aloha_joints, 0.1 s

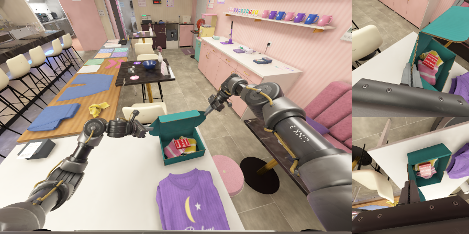R joints 89 10 -136 27 -39 69 37, 698 -197 223, -11 53 -84, -98 -20 0, 2. L joints 30 27 -20 108 -71 -36 66, 580 151 213, 54 -55 -64, -71 -70 0, 2. Torso joints 838. Base. Head 0 45. Camera 132 1 756, 71 0 -71, 0 -100 0
[0.532, 0.478, -0.350, 1.877, -1.242, -0.631, 1.155, 0.02, 1.552, 0.167, -2.367, 0.477, -0.676, 1.206, 0.643, 0.02, 0.838, 0.000, 0.000, 0.000, 0.001, 0.785]

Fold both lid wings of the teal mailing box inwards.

[0.535, 0.476, -0.352, 1.876, -1.243, -0.635, 1.157, 0.00, 1.572, 0.290, -2.112, 0.691, -0.854, 0.919, 0.620, 0.00, 0.837, 0.000, 0.000, 0.000, 0.002, 0.785]
